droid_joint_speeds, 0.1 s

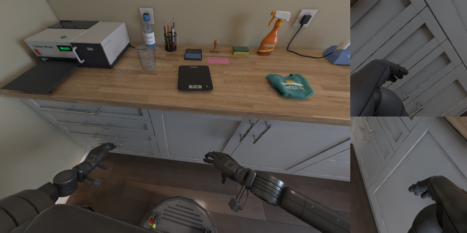R joints 30 56 -68 129 22 -41 29, 325 -93 722, 11 14 -98, 63 76 18, 96, tips 15 -12 123, 21 104 125, 4 106 125, -13 107 122, -28 104 103. L joints -49 49 11 109 137 7 -87, 286 436 653, 35 0 -94, -94 0 -35, 96, tips 15 12 123, 21 -106 124, 4 -106 125, -13 -106 122, -28 -104 102. Torso joints 241. Base. Head 14 46. Camera 110 20 1324, 61 17 -78, 24 -97 -2

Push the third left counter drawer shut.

done
